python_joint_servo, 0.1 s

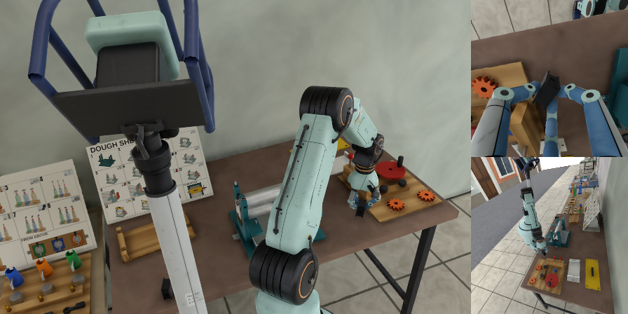R joints 53 35 99 11 42 -112, 294 -413 70, 0 0 -100, 63 78 0, 22, tips 0 -24 147, 12 12 144, -12 12 144. Torso joints 251. Base. Camera -534 196 978, 80 -19 -57, -29 -95 -10
arm.servo_j([0.917, 0.603, 1.723, 0.194, 0.729, -1.948])
arm.gripper.move(0.022)
arm.move_thumb(0.000, -0.024, 0.147)
arm.move_index(0.012, 0.012, 0.144)
arm.move_middle(-0.012, 0.012, 0.144)
torso.move(0.251)
base.move(0.000, 0.000, 0.000)

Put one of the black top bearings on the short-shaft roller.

arm.servo_j([0.909, 0.518, 1.719, 0.175, 0.822, -1.955])
arm.gripper.move(0.008)
arm.move_thumb(0.000, -0.009, 0.140)
arm.move_index(0.005, 0.003, 0.139)
arm.move_middle(-0.004, 0.003, 0.139)
